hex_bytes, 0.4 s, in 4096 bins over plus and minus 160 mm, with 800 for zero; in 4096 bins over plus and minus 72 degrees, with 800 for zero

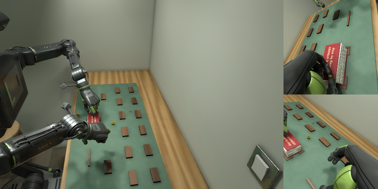R -166 637 639, -20 94 28, 80 0 59, 60, tips 15 9 124, 24 84 125, 6 85 125, -10 40 66, -21 39 59. L -243 709 897, 0 100 1, -72 -1 69, 3, tips 18 -34 106, 18 -59 108, 6 -44 64, -10 -42 58, -22 -41 52. Base. Camera 1587, 3 53 84, 100 -6 0

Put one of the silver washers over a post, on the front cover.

8008008008008008005FC800800800800800800800800800800800800800800800800800800800800800E8C7FF8568167F279981980080080080180880F800800800800800800
